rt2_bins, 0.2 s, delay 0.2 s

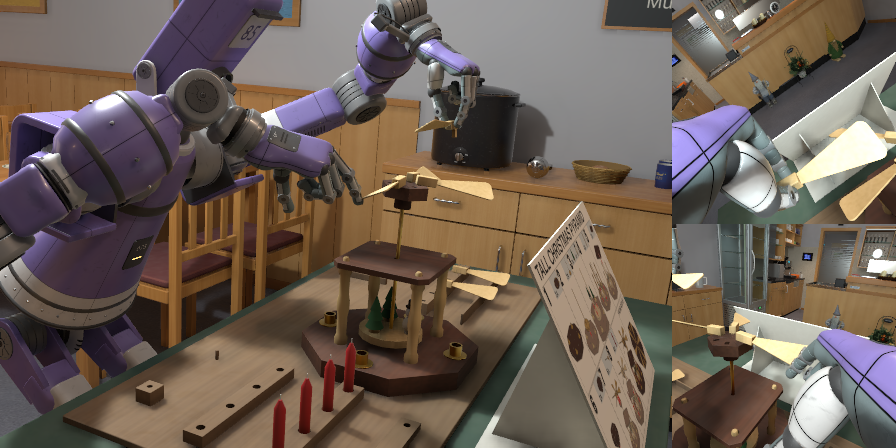R 487 -129 277, 8 55 -83, 96 20 22, 59, tips 15 -4 124, 15 97 125, 6 43 75, -10 41 66. L 569 170 377, 11 -8 -99, -99 11 -12, 1, tips 15 -35 124, 16 -58 125, 7 -44 67, -10 -42 59. Base. Camera 912 -962 485, -42 87 -25, 89 45 6

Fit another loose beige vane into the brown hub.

0 128 128 128 128 128 128 98 128 128 128 128 128 128 128 128 128 128 128 128 121 95 130 133 133 91 255 128 128 128 128 128 128 128 128 128 128 128 128 128 128 128
